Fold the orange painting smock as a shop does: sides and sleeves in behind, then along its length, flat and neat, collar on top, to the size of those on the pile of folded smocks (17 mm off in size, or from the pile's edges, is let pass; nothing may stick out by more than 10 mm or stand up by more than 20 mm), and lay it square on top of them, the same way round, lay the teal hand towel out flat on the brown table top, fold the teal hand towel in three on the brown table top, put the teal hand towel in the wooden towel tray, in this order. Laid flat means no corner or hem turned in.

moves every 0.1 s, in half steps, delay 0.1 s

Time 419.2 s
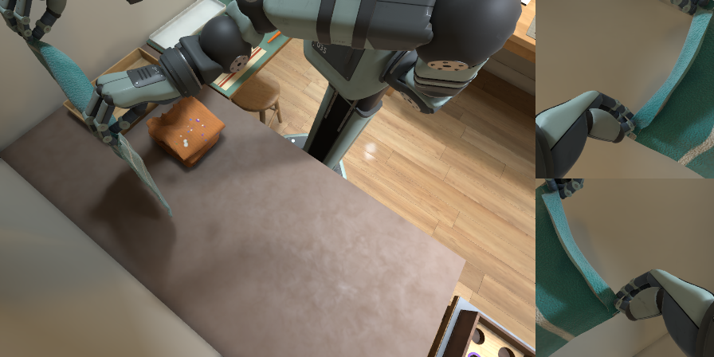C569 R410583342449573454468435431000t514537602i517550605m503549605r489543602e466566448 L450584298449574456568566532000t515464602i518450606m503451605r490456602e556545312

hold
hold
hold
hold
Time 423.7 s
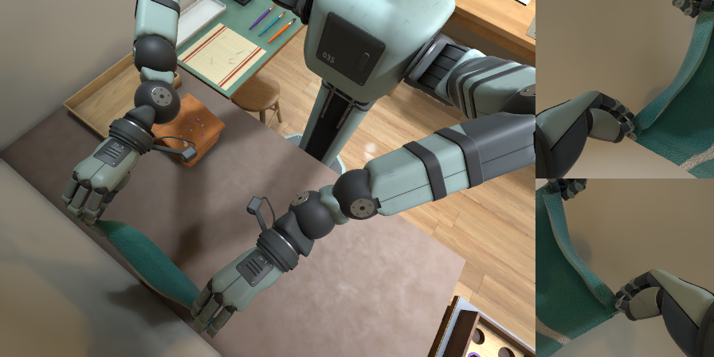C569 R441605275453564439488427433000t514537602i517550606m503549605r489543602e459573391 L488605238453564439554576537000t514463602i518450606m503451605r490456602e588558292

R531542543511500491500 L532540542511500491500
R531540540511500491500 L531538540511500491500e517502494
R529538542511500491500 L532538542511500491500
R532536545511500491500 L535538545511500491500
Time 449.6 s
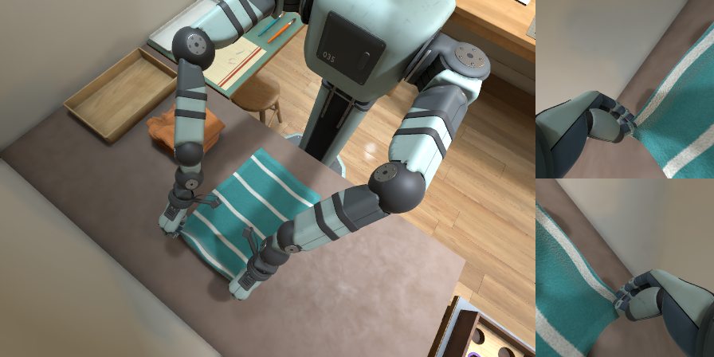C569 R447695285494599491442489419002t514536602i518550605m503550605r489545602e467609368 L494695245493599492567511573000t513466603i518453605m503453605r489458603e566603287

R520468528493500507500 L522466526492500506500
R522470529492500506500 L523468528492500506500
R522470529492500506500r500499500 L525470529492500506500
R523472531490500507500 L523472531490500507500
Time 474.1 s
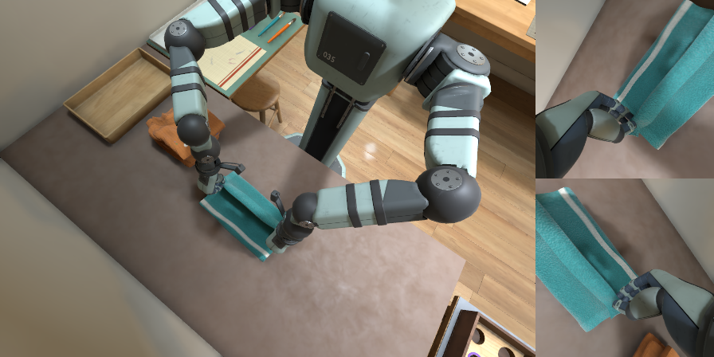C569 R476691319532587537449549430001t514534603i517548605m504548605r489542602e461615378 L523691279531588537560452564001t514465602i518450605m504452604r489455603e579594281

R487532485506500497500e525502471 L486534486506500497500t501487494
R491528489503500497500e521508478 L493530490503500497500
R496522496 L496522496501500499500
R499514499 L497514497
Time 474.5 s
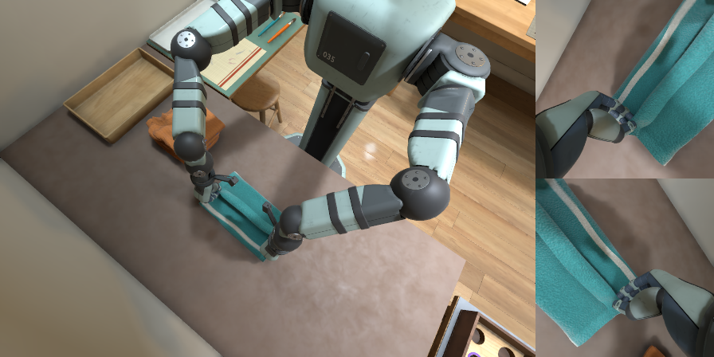C569 R472699315534585540450553431001t514534603i517548605m504548605r489542602e465615372 L520699276533585541558448562001t514465602i518450605m504452604r489455603e571601284

R500508500500500500500 L500506500
L501502501
L501500501
hold
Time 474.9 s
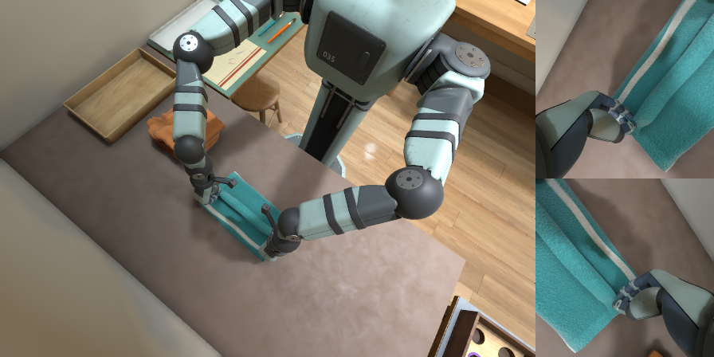C569 R472700315534585541450553431001t514534603i517548605m504548605r489542602e466616371 L519700276533585540559448562001t514465602i518450605m504452604r489455603e571602285

L501498501501500499500
hold
R502498504
hold
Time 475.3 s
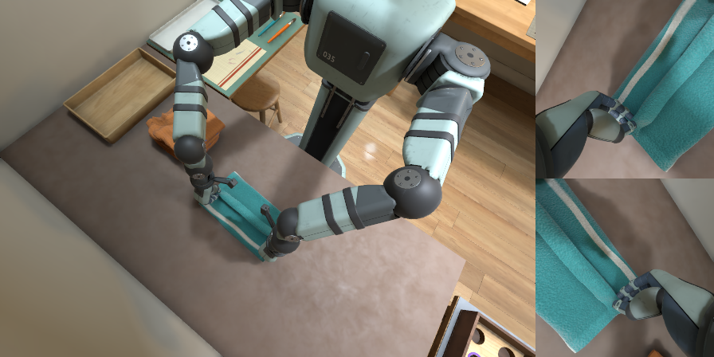C569 R472700315534585540450553431001t514534603i517548605m504548605r489542602e466616371 L519700276534585541558447561001t514465602i518450605m504452604r489455603e570602285

R502496504
hold
hold
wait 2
R500500500
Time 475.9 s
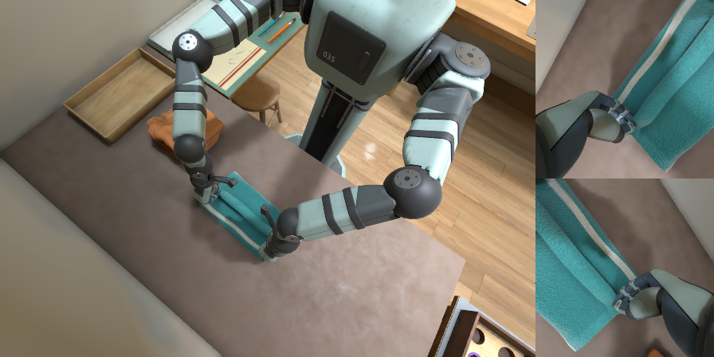C569 R472700315534585540450553431001t514534603i517548605m504548605r489542602e466616371 L519700276534585541558447561001t514465602i518450605m504452604r489455603e570602285

R497500497 L501500501499500501500
R497500494
R496500493499500501500 L501502501497500500500
R496502493
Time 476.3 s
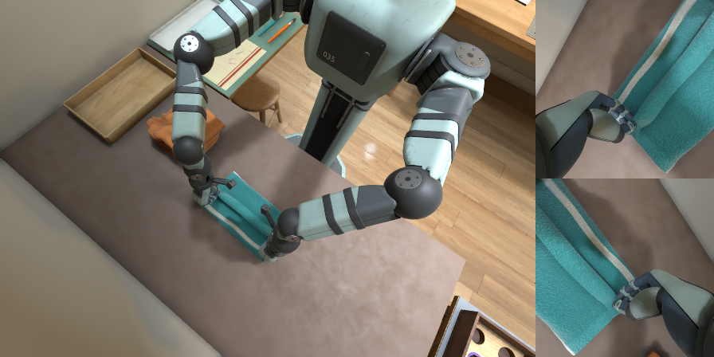C569 R471700314534585540450552431001t514534603i517548605m504548605r489542602e467616370 L519700275533585540558448562001t514465602i518450605m504452604r489455603e570602285

R496502496499500501500 L501500501499500501500
hold
hold
hold
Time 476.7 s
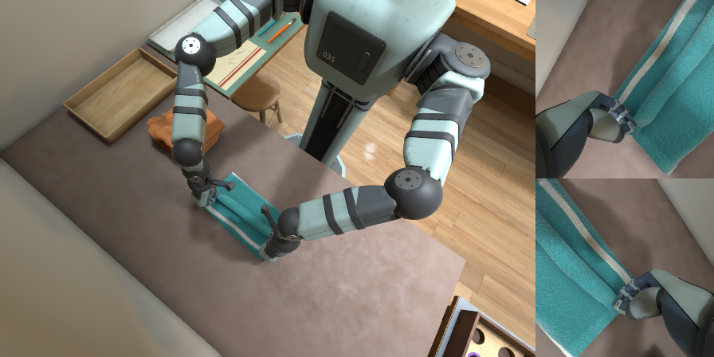C569 R470701313533585540449552431001t514534603i517548605m504548605r489542602e468616369 L519700275533586540559449562001t514465602i518450605m504452604r489455603e571602285

hold
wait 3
R502498504496500502500t501516493 L501498501497500503500
R503498506493500504500t500511496i500491497m500495498r500502500 L500498500494500506500t500492497i499508498m500502499r500498500
R503498503490500507500t499500499i501499499m500501499r500508501 L499498499490500507500t499502500i500502499m500498500r500495500
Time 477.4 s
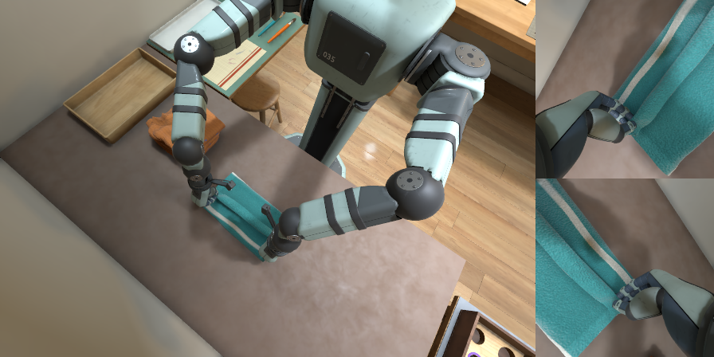C569 R470701313532587538449549430002t514534603i517548605m504548605r489542602e466616371 L519701275531587538560451563001t514465602i518450605m504451604r489455603e572602284

R499496499489500509500t499496501i501501500m499501500r500508500 L498498496489500509500t498508502i500499500m500497501r500493500
R496498496487500510500t499491501i501505500m500505500r500509500 L497498494487500510500t498512502i500494500m500493501r500491500
R496498493486500512500t498493501i500502500m500503500r500504500 L497498494486500512500t499509502i500496501m500497501r500496500
R496498493485500513500t499492500i500505500m500505500r500505500 L494498494485500513500t500507500i500495500m500496500r500495500
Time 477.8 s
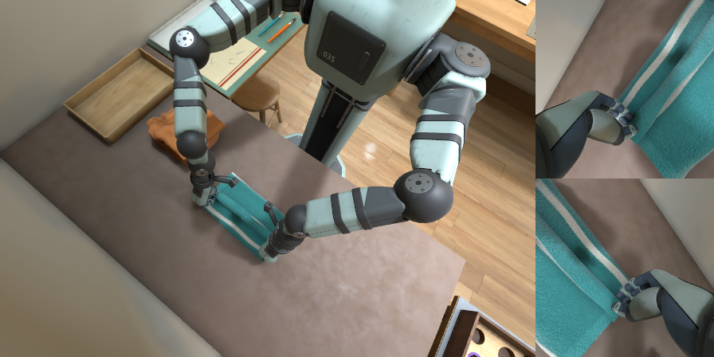C569 R469701312526592531446540426010t513529604i518551605m503551605r489551602e464616374 L518701274526592531563460567013t513473604i518447605m504447605r489447602e574601283

R494498494485500513500t500498500i500501500m500501500r500501500 L494498492483500514500t500502500i500499500m500499500r500499500
R493502490482500513500t500497500i500504500m500504500r500504500 L491500492483500514500t500504500i500496500m500496500r500496500
R490502487482500513500t500495500i500506500m500506500r500507500 L490502487483500514500t500504500i500495500m500495500r500495500
R487502485482500513500m500506500 L487504485485500513500i500496500
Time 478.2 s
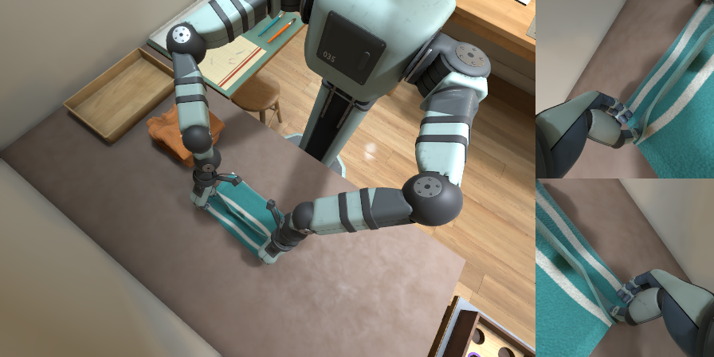C569 R467701309515597517442523422020t512523604i518556605m504556605r489556602e461617379 L515701271514597517566478571023t512479604i518443605m504443605r489442602e578601281

R486502483485500513500t500496500e499514507 L486502483486500512500
R485500481489500509500 L484498482487500510500
R485496481492500506500 L485496481490500507500
R485490481492500506500 L485490481492500506500
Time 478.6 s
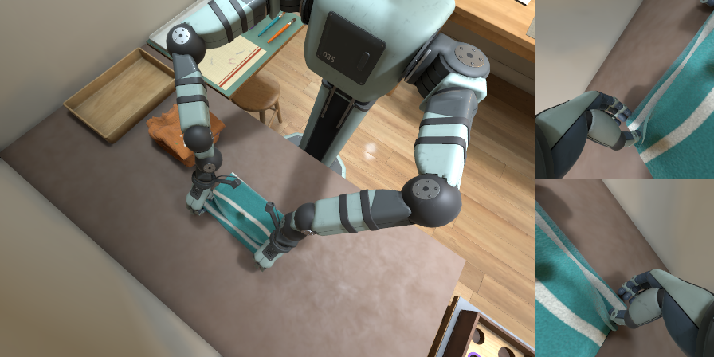C569 R464701305508599509441512421027t512520604i518559605m503559605r489560602e461619380 L512701266507599509568488573027t513480604i518441605m504440605r489440603e578603281

R486484483492500506500 L486484483493500504500
R488474486492500506500 L488476486494500506500
R491470489494500506500 L491470489493500507500
R496480493496500504500 L494478494
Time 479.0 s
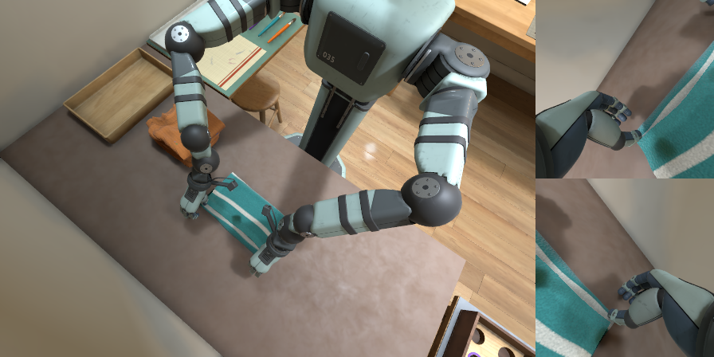C569 R460698301504600504440505420028t512519604i518559605m503559605r489560602e460617380 L509698262503600504568495573027t513480604i518441605m504440605r489440603e577602282

hold
hold
hold
hold
R503496503500496500500t500499500 L504496501
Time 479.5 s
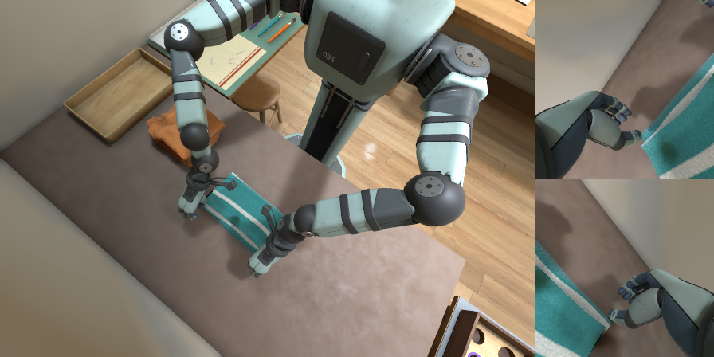C569 R459696300502600503440503420028t512519604i518559605m503559605r489560602e460616379 L508696262502600503568496573027t513480604i518441605m504440605r489440603e578600281

R504494504500492500500i500501500m500501500r500501500 L508492500
R506492506500488500500 L513488498
R507492507499484501500t500498500i500502500m500502500r500501500 L517486500
R509490508499478501500r500501500 L523482500
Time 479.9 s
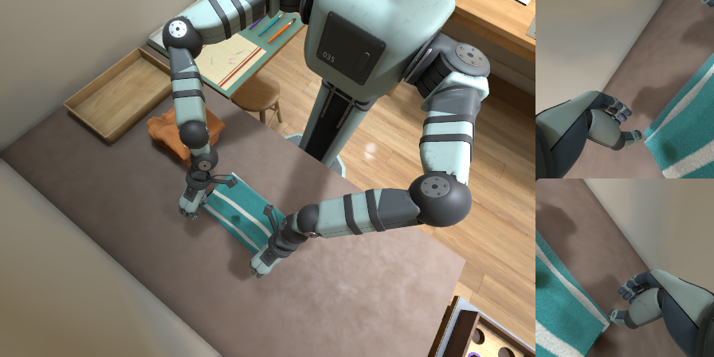C569 R460695301502600502447503415030t512518604i518560605m503561605r489561602e459615381 L510694261502600503568496573027t513480604i518441605m504440605r489440603e580598281

R511490508499472501500 L527478498
R513490510497470500500t501498500i500502500m500502500r500502500 L530476498
R513490512497468500500e489496520 L534476499
R512490511497468500500t500497500i500503500m500503500r500503500e492502517 L534476499
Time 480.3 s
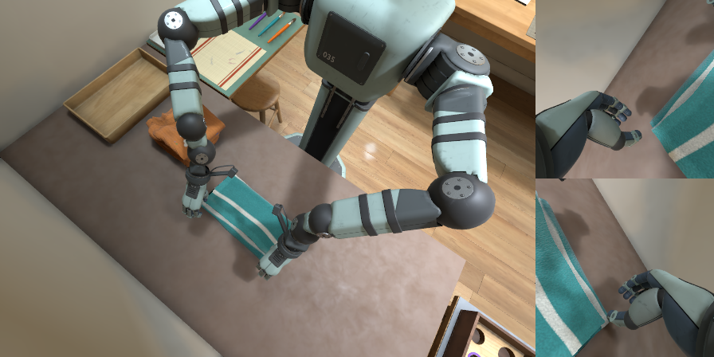C569 R463693302501600502465502406033t512517604i518562605m503562605r489562602e457613384 L515690261502600503568496573027t513480604i518441605m504440605r489440603e585595279

R513492510497468500500t500498500i500501500m500501500r500502500 L535476501
R513494512499468501500t500497500i500502500m500502500r500503500 L537478502
R514494511499468501500r501501500 L537478502
R514496511499468499500t500497500i500503500m500503500r501503500 L540480502
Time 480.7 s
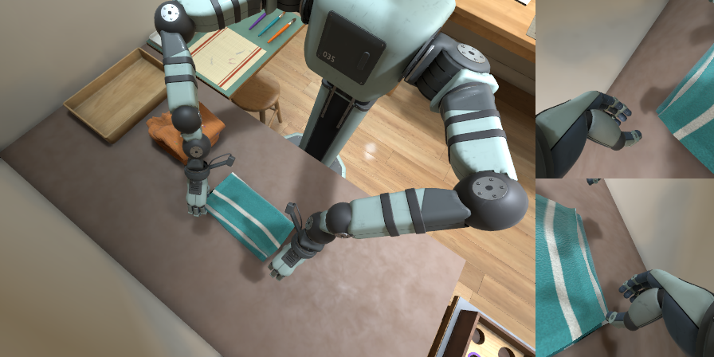C569 R465692304500600501489501401038t513514604i518564605m503564605r489565602e455612389 L523685260502600503568496573027t513480604i518441605m504440605r489440603e593591278

R513498512499468499500t500499500i500501500m500501500r500501500 L540480502
R513498512497470500500t500498500i500503500m500502500r500503500 L541480503e541496498
R513500512497470500500i500501500r500501500 L541480506499500501500
R514500514500468500500t500497500i500503500m500503500r500502500 L543482508
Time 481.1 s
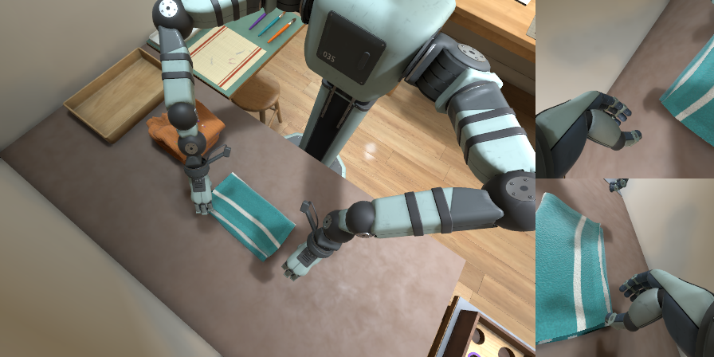C569 R468692306500600499513499401042t512512604i518567605m503567605r490567602e453611391 L532681261502600503568497573027t513480604i518441605m504440605r489440603e602588277

R513502515500468500500t500499500i500501500m500501500r500501500 L545482508497498500500
R514502514499468499500t500497500i500503500m500502500r500503500 L547482509496498502500
R516504515499468499500t500499500i500501500r500502500e503504497 L548484510497498503500
R516506515497468500500t500497500i500502500m500503500r500502500e503506494 L550484512497498503500
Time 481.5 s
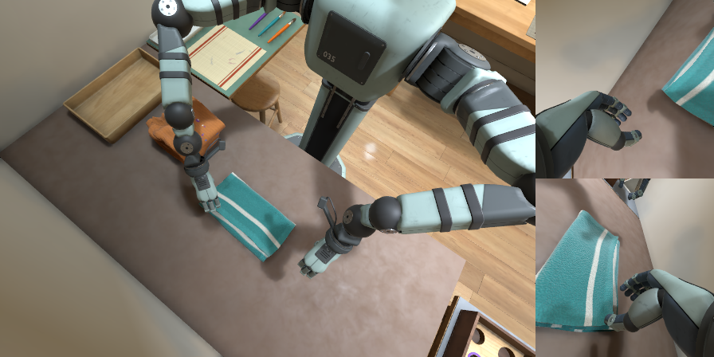C569 R471693309501600499537499407047t512510604i518569605m503569605r490569602e453609391 L542677262501600500567499574027t513480604i518441605m504440605r489440603e613586278

R514508517497470500500t500499500m500501500e503504491 L551484513496498504500
R516508515499470499500t500497500i500502500m500502500r500502500e504506487 L553484514496498504500
R516508515499468499500t500499500r500501500 L553484514494498503500
R514510517500470500500t500497500i500502500m500503500r500502500 L553486514494498503500
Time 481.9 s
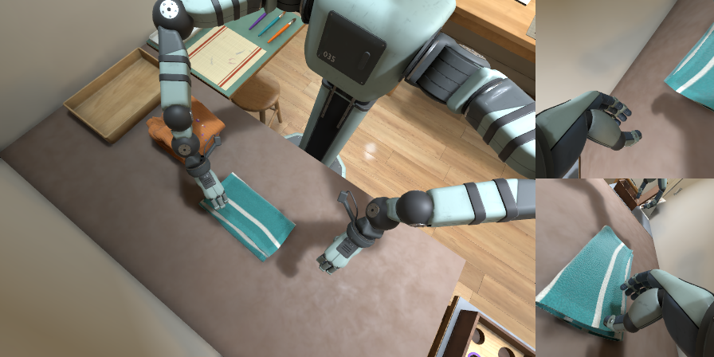C569 R475695311502600498558497418050t512508604i518571605m503571605r490571602e454610390 L553674264498600498566503575027t513480604i518441605m504440605r489440603e628587281

R513510515500472500500t500499500m500501500 L548486516496498504500
R512510514499476499500t500498500i500502500m500502500r500502500 L541490515496498504500
R510506510499480499500 L533492512497498503500
R506506508500486500500 L524494509497498500500
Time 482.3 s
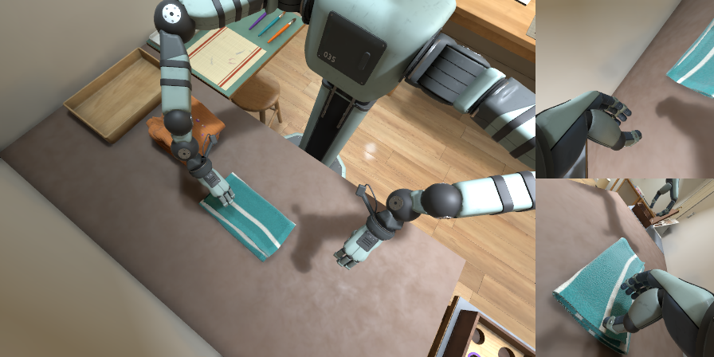C569 R478697314503600498573496432054t512506604i518573605m503573605r490573602e455610388 L563671267495600494564508576027t513480604i518441605m504440605r489440603e643592287

R503504506500492500500r500501500 L516496507497498500500
L507498504
hold
hold
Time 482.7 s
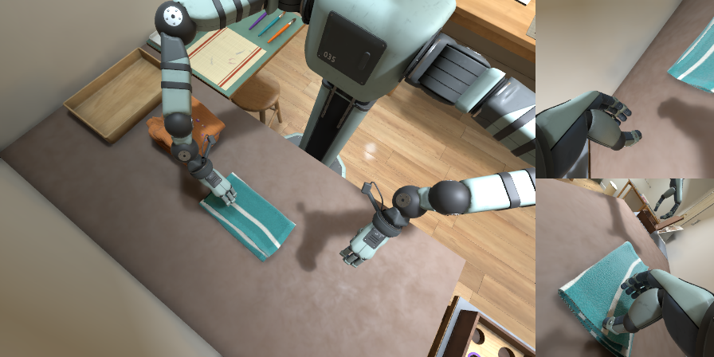C569 R478698315503600498577496436055t512505604i518573605m503573605r489574602e455610386 L566671267495600493564509577027t513480604i518441605m504440605r489440603e649595291

R501502501t500499500i499501500m500501500r500501500
R503506500t500498500
R504512498t500497500i500503500m500503500r500502500
R507518496t500499500i500502500m500501500r500501500
R507520496t500497500i500504500m500504500r500503500
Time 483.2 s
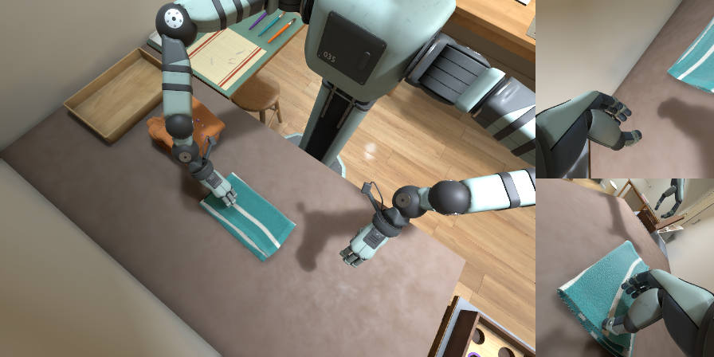C569 R479699314503600498576496436058t512504604i517574605m503574605r489575602e456611385 L566671267495600493564509577027t513480604i518441605m504440605r489440603e649595291

R506518497500500503500t500498500i500501500m500502500r500502500
R506514497t500497500i500503500m500503500r500503500
R504508498
R501504501
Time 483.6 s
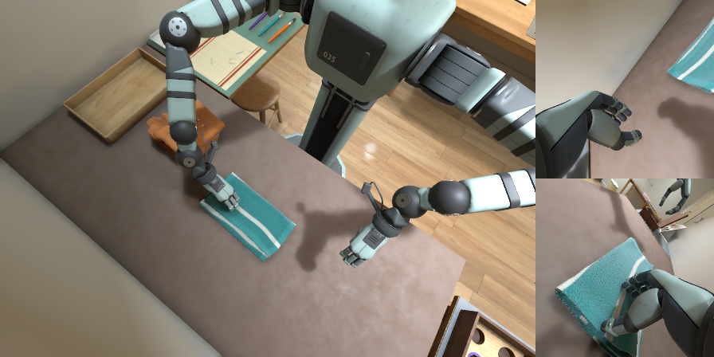C569 R480704313502600498577497436063t512501604i518577605m503577605r489577602e458614383 L566671267495600493564509577027t513480604i518441605m504440605r489440603e649595291

Rt501499500
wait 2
Rm500501500
R500502503
hold
R500502503m500502500
hold
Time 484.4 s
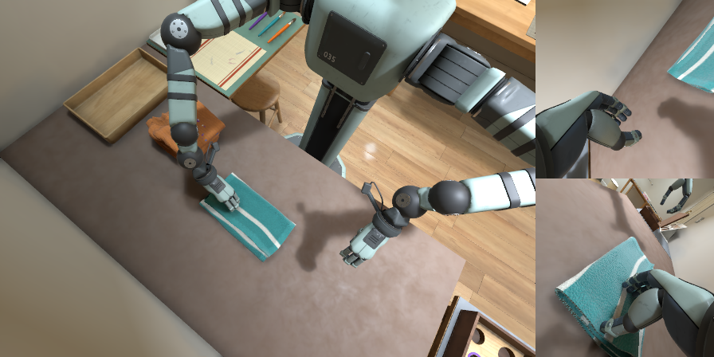C569 R480704313502600498577497436066t513500604i518579605m503579605r489579602e458614382 L566671267495600493564509577027t513480604i518441605m504440605r489440603e649595291

Ri500501499
Rt501499500
R500504503m501501500
hold
R500504503t500498500
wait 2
Rt500501500i500498500m500499500r500498500
Rt500506500i500494501m500498500r500495500
Rt500513500i500490501m500496500r500493500
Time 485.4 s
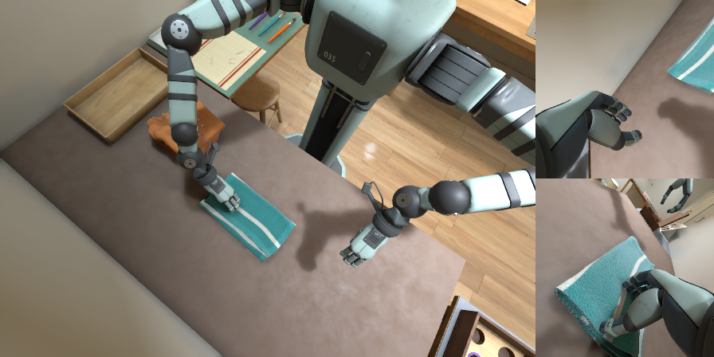C569 R480705312502600498577497436065t513500605i518578605m504578605r489578602e458614382 L566671267495600493564509577027t513480604i518441605m504440605r489440603e648595291

Rt501519500i500488501m500494500r500494500
Rt501519499i500488500m500494500r500495500
R501504501t501513499i500491499m500494500r500494500
Rt500507499i500493499m500495500r500494500
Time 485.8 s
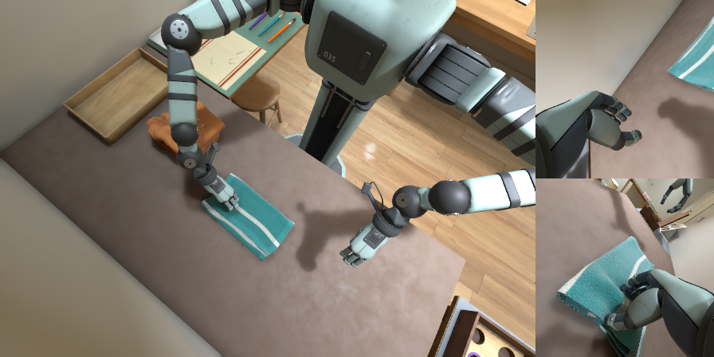C569 R480705313502600498577497436044t513514605i518568606m504573605r489571602e458614382 L566671267495600493564509577027t513480604i518441605m504440605r489440603e648595290

Rt500499500i500498500m499498500r500497500
R502502504t499492500i500504500m499501500r500502500
Rt499488500i500508500m500504500r500506500
Rt500488500i500509500
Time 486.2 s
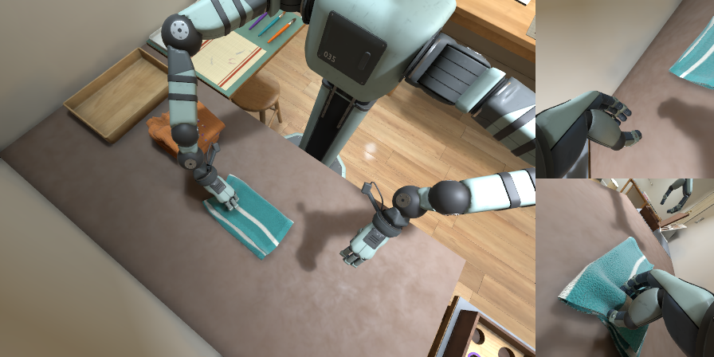C569 R480705312502600498577497436039t513516604i517565605m503569605r489568602e458614382 L566671267495600493564509577027t513480604i518441605m504440605r489440603e648595290

Rt500489500i500508500
Rt500491501m500502501
Ri500504500
Rt500500501i500499500m500499500r500499500
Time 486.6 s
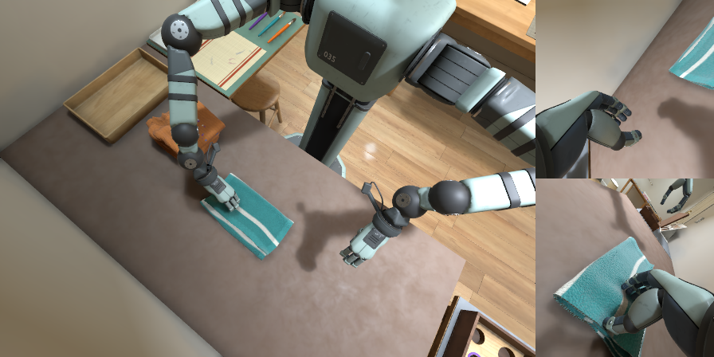C569 R480705312502600498577497436056t512505604i517573605m504573605r489572602e458614382 L566671267495600493564509577027t513480604i518441605m504440605r489440603e648595291

R500504503t500506500i500497500r500496500
Rt501517499i500491500m500496500r500495500
Rt502527496i500486499m500493499
Rt502530494i500484498m500491499r500497500
R501504501t502522494i500485498m500490499r500495500
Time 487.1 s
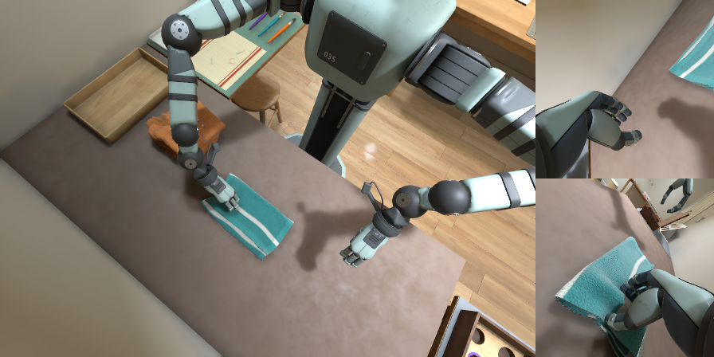C569 R480705312502600498577497436040t513516604i517567605m504570605r490568602e458614382 L566671267495600493564509577027t513480604i518441605m504440605r489440603e648595291

R501502501t500508498i500491499m500492500r500492500
Rt500500501i500494500r500490500
Rt499498501i500496499
Rt499495502i500499500m500499500r500498500
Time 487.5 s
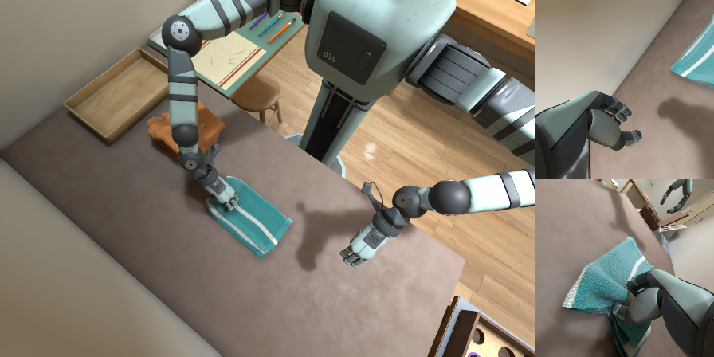C569 R481705312502600498577497436017t514530602i518558605m504561605r490561602e458615382 L566671267495600493564509577027t513480604i518441605m504440605r489440603e648595291

Rt499489502i500505500m500504500r500504500
Rt499485502i500508501m500506501r500508500
Rt499485502i500508501m500506501
Rt499487501i500507501m500505501
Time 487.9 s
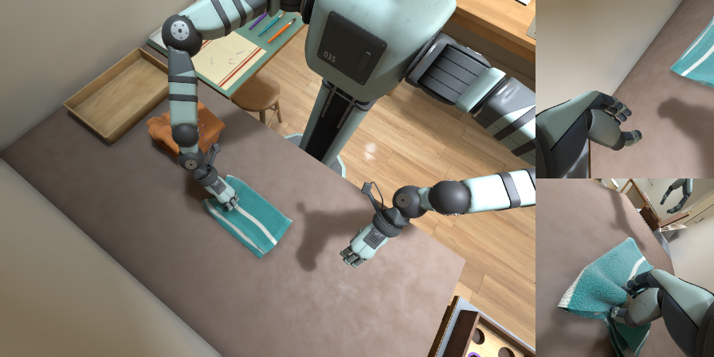C569 R481705312502600498577497436032t513519604i518563605m504564605r489564602e458614382 L566671267495600493564509577027t513480604i518441605m504440605r489440603e648595291

Rt500490500i500505500
Rt500492500i500504500m499502500
R500504503t500499500i500499500m499499500r500499500
Rt501507500i500497500m500498500r500496500
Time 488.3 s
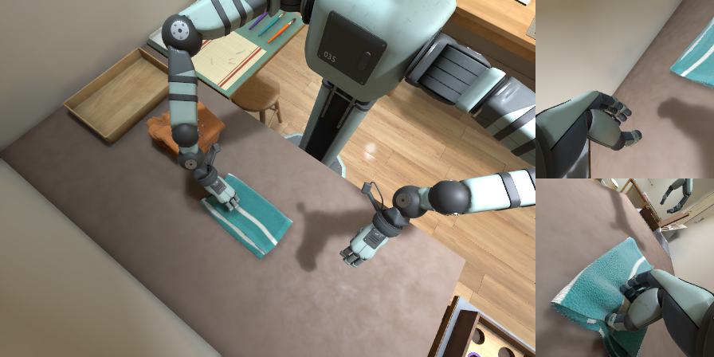C569 R481705312502600498577497436045t512510604i517567605m503568605r489566602e458614382 L566671267495600493564509577027t513480604i518441605m504440605r489440603e648595291

Rt501519498i500491499m500495499r500495500
Rt502529493i500486497m500493498
R502504504t503529491i500484496m500491498r500496500
Rt502518494i500488497m500492499r500495500
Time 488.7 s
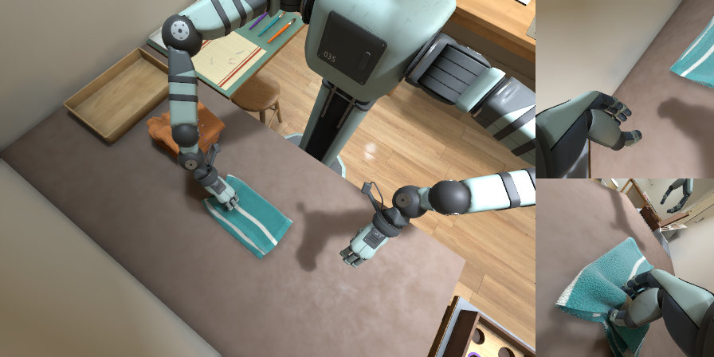C569 R481705312502600498577497436025t513524603i517560605m503563604r489562602e458614382 L566671267495600493564509577027t513480604i518441605m504440605r489440603e648595290

R500502503t501505499i500493499m500496500r500494500
R500502503t500502500i500495499
Rt500499501i500497500m500499500r500498500
Rt499494503i500499501m500499501r500500499
R500502503t499490503i500501501m500500501r500501499
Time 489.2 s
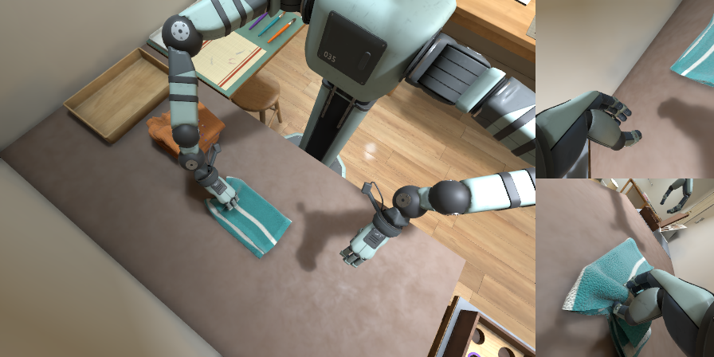C569 R481705312502600498577497436014t514531602i518557604m503558604r489557603e459615381 L566671267495600493564509577027t513480604i518441605m504440605r489440603e649595291

Rt499493502r500499500
R500504503t499497501r500498500
R500504503t500509498i500495499m500498499r500495500
Rt502518494i500490497m500495498
